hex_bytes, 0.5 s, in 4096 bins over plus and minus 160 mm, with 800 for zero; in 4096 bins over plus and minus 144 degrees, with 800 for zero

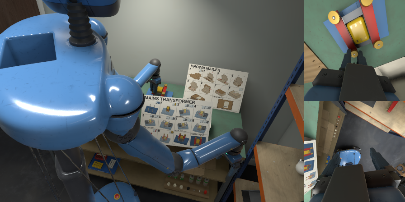R 409 939 608, 0 100 0, 38 0 -93, 94. L 51 970 1244, 0 100 0, 66 0 -75, 22. Base. Camera 1936, 3 65 76, 100 -4 0

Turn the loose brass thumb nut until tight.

8008008008008008000008017FD800801800B4FFFF800800800
